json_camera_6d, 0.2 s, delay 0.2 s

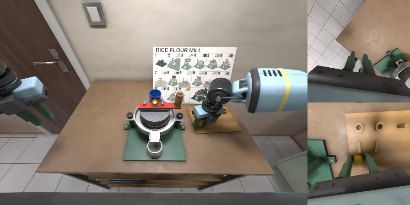R 223 102 527, 0 68 73, 97 -18 17, 40. L -334 50 333, 0 68 73, 86 -37 36, 24. Base. Head 0 47. Camera 479, 0 -68 -73
{"right": {"position": [0.223, 0.102, 0.527], "rotation": [-0.244, -0.713, 0.658, 0.970, -0.179, 0.166], "gripper": 0.040}, "left": {"position": [-0.334, 0.050, 0.333], "rotation": [-0.516, -0.628, 0.583, 0.857, -0.374, 0.355], "gripper": 0.024}, "base": [0.000, 0.000, 0.000], "head": [0.000, 0.819]}

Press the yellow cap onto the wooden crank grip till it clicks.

{"right": {"position": [0.223, 0.102, 0.527], "rotation": [-0.244, -0.713, 0.658, 0.970, -0.178, 0.166], "gripper": 0.012}, "left": {"position": [-0.334, 0.050, 0.333], "rotation": [-0.516, -0.628, 0.583, 0.856, -0.374, 0.355], "gripper": 0.024}, "base": [0.000, 0.000, 0.000], "head": [-0.001, 0.816]}
